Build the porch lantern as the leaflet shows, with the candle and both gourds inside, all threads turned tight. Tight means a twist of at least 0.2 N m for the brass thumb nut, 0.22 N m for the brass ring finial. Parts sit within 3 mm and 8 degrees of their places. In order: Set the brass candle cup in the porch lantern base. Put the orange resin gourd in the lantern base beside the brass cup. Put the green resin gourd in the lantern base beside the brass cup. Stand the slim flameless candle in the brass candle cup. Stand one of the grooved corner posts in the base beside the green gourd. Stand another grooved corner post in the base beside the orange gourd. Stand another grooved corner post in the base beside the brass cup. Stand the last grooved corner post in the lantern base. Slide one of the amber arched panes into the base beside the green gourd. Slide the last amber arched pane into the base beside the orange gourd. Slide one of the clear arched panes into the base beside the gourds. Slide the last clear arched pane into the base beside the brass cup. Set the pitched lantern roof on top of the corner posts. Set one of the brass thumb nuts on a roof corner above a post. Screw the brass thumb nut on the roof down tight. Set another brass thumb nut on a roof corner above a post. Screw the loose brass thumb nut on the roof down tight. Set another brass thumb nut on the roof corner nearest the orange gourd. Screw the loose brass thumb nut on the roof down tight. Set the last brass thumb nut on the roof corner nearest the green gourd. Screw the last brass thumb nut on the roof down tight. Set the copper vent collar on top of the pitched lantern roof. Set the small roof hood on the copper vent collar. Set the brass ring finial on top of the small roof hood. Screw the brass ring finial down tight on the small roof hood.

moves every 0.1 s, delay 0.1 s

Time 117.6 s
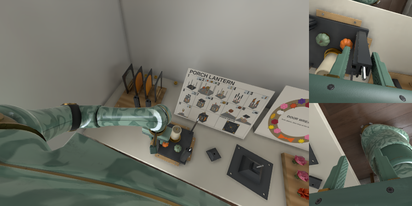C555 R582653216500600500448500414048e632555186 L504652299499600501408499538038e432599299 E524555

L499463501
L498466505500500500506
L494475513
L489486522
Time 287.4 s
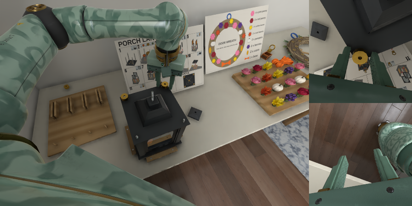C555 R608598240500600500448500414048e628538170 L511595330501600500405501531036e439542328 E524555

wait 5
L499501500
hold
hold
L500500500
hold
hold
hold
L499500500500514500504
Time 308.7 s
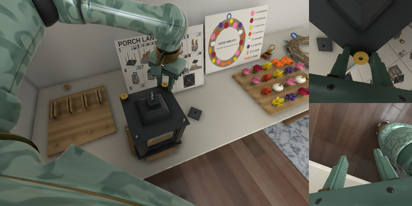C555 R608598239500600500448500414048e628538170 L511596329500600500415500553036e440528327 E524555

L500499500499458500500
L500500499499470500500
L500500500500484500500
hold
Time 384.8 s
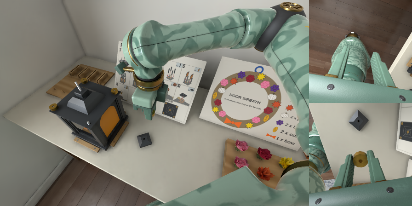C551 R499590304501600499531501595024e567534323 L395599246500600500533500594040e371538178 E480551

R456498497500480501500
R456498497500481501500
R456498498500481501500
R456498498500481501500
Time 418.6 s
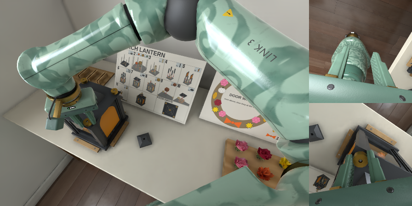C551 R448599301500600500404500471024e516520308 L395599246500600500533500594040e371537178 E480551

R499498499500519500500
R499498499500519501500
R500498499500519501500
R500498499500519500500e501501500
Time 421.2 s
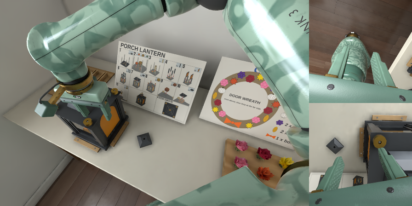C551 R462589302499600500401499515063e529508310 L395600246500600500533500594040e372538178 E480551

R558505504500488499500
R558506504500488499500
R558507504500487499500
R559507504500487499500
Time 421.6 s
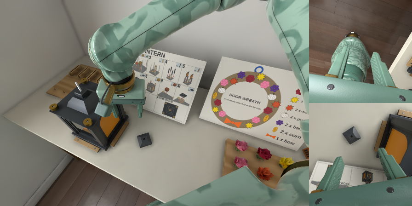C551 R482590303499600501400499500063e552507316 L395600246500600500533500594040e371538178 E480551

R558507504500488499500
R559507504500488498500
R559508504500488498500
R559508504499488499500
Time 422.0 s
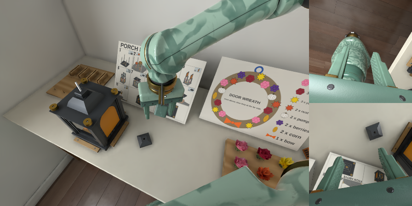C551 R509593305499600501402499480063e576511316 L395600246500600500533500594040e371538178 E480551

R559507504499487499500
R559507504500487499500
R559508504501488499500
R559508503500488498500e560538457
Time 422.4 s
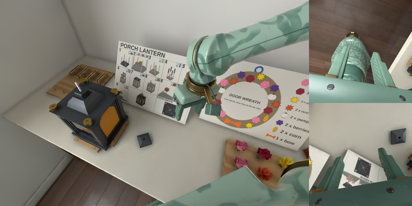C551 R533596307499600500407499462063e603520306 L395600246500600500533500594040e371538178 E480551

R559507502500488498500
R559508500500488498500
R559508498500488499500
R559508495500487499500
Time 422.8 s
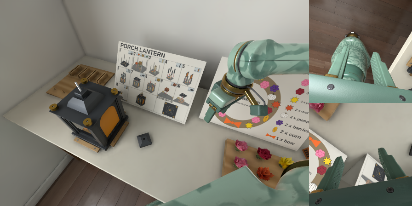C551 R557599308499600500415499447063e626536285 L395600246500600500533500594040e371538178 E480551

R559507492500487498500
R559507490500488498500
R559507489500488498500
R558508488500488498500e499525442
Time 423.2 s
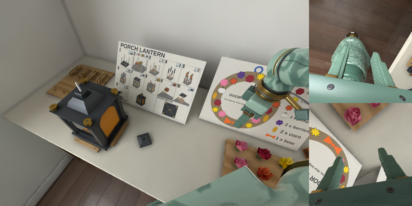C551 R580602305498600500426499433063e635551257 L395600246500600500533500594040e371538178 E480551

R558508489500488498500e494525449
R558507489500488499500e491521456
R559507488500488499500e488521464
R559508488499488499500e488521471
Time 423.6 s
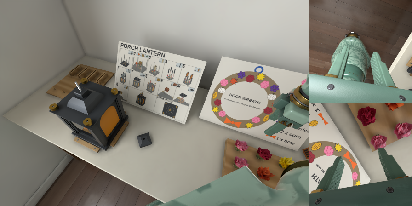C551 R604604300498600500439499421063e633561235 L395599246500600500533500594040e371538178 E480551

R557508488499488499500e489518480
R557507488500488498500e492510484
R558507488500487498500e494507489
R558508488500488499500e497502493
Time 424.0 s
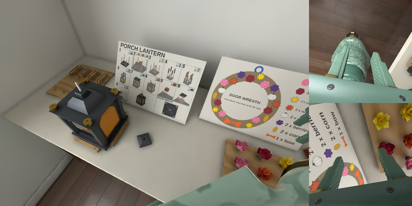C551 R628607296498600500454499411063e629569225 L395599246500600500533500594040e371537178 E480551

R557511489500488499500
R555517489500488498500
R549527490500489499500e493519508
R541537491500491499500e492520510
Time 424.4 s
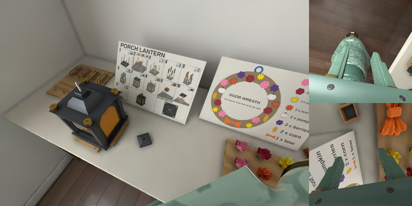C551 R651612291499600500470500405063e627572224 L395599246500600500533500594040e371538178 E480551

R530542493500494498500e490523511
R520541496500496498500e492517508
R512532497e498506504
R507520498500498499500e501498499
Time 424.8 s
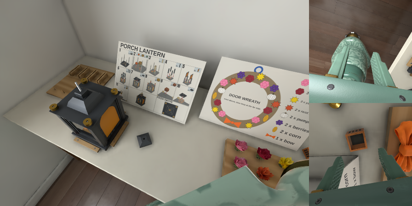C551 R664628289499600500479500402063e624580229 L395600246500600500533500594040e371538178 E480551

R504509499500499499500
R502502499
hold
hold
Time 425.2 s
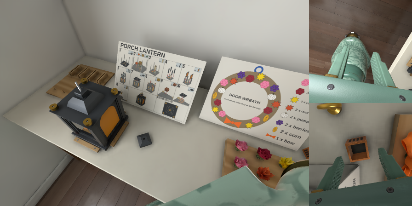C551 R666634288499600500481500402063e624579229 L395599246500600500533500594040e371538178 E480551

hold
R499505501500501500500
R499511503500502499500e501499501
R499519503500502499500e501498501
R500523502500502500500
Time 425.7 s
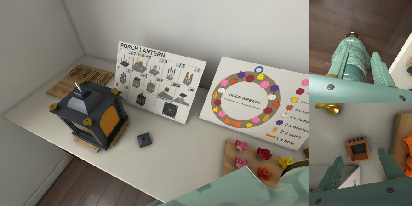C551 R665635288500600500480500402063e624579229 L395599246500600500533500594040e371538178 E480551

R500520501
R500514500e500501501
R500507500
R500502500
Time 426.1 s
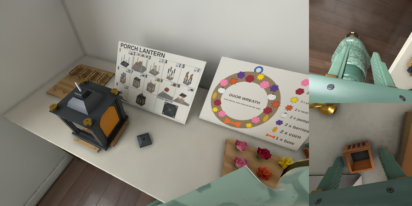C551 R665644289500600500478500403063e624580230 L395600246500600500533500594040e371538178 E480551

R500500500
R500500500500500499466
hold
R500500499500500500500
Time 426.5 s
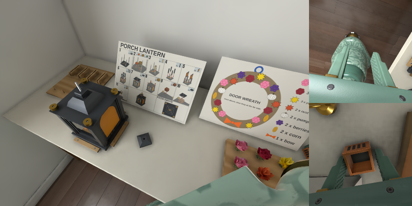C551 R665645289500600500478500403051e624580230 L395599246500600500533500594040e371538178 E480551

hold
hold
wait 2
R500492500
R500483500
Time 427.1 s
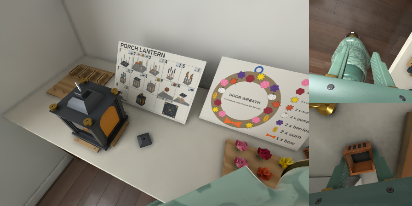C551 R665645289500600500478500403041e624580230 L395599246500600500533500594040e371538178 E480551

R499470501
R497459501e507483492
R492451501
R487447502
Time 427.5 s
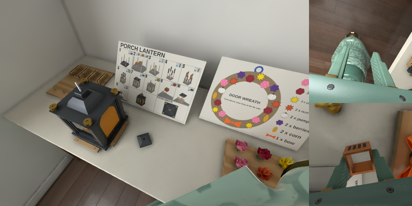C551 R665633289501600500478500403041e627575228 L395599246500600500533500594040e371538178 E480551

R478449504500501501500e509471489
R469455506e507475492
R459465508500501501500e506477495
R452473510e506476496
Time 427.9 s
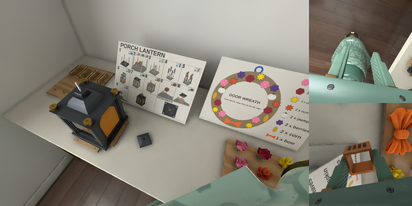C551 R656613291501600501477501403041e630564223 L395600246500600500533500594040e371538178 E480551

R447480510499501501500e506479500
R445484510499502501500e506482504
R445486510e507485510
R444486510500501501500e506485515
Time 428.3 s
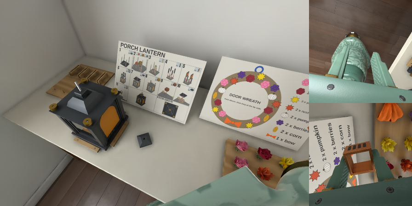C551 R635604295501600500475500403041e632555223 L395599246500600500533500594040e371537178 E480551

R444486511500501501500
R444486511500502502500
R445486511e507483533
R445487510500501501500e506487538
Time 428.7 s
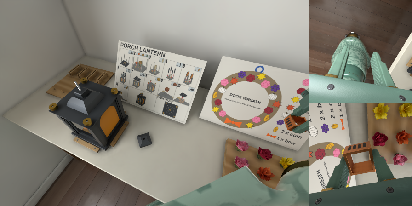C551 R613598299501600500473500404041e636547231 L395599245500600500533500594040e372537177 E480551

R444486511500501501500e503488547
R444486511500501501500e500489551
R444486511500501501500e495489557
R444486510500502501500e490491560
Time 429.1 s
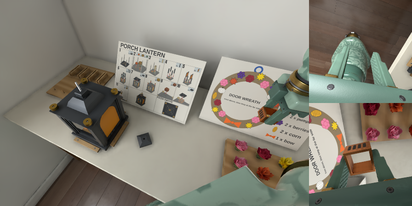C551 R590593304501600500472500404041e637542249 L395600246500600500533500594040e371538178 E480551

R445486509
R444486509500501501500
R444486509500501501500
R444486508
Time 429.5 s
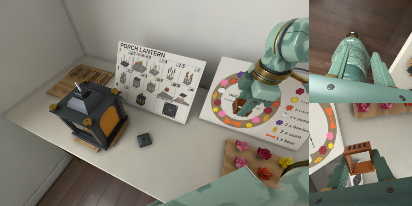C551 R567587308501600500470500405041e631539275 L395600246500600500533500594040e371538178 E480551

R443487507500502501500
R443486508e456487552
R444486508
R444486507501501501500
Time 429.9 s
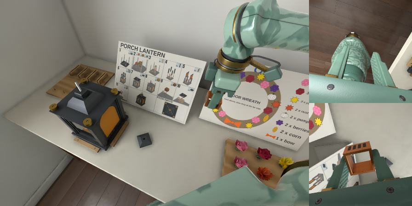C551 R547583311501600500468500405041e615535300 L395600246500600500533500594040e371538178 E480551

R444487507501502501500
R444487507
R444486507500502501500
R444486508
